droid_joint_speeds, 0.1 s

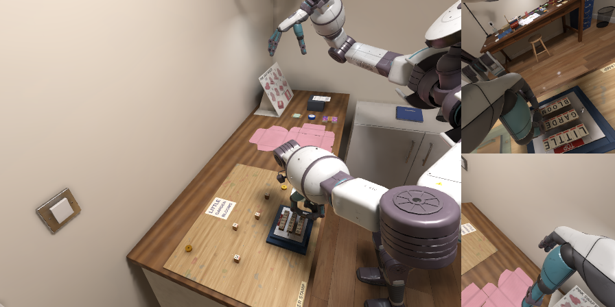R joints 115 60 -47 115 -101 107 -134, 619 -311 1375, 0 0 -100, 100 0 0, 119, tips 21 -14 152, 30 130 154, 6 130 155. L joints 110 51 -103 114 100 -98 -126, 544 249 913, 19 7 -98, 97 -19 17, 3, tips 24 -41 134, 27 -74 135, 9 -55 78. Torso joints 474. Base. Camera 642 915 1644, 19 -81 -56, -98 -18 -8

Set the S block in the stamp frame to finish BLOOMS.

[0.00, 0.00, 0.00, 0.00, 0.00, 0.00, 0.00, 0.00, 0.000, 0.000, 0.000, 0.000, 0.000, 0.000, 0.000, 0.000, 0.000, -0.03, -0.12, 0.00, -0.24, 0.23, -0.20, -0.11, 1.00, 0.000, 0.000, 0.000, 0.000, 0.000, 0.000, 0.000, 0.000, 0.000, 0.000, 0.000, 0.000, 0.00]
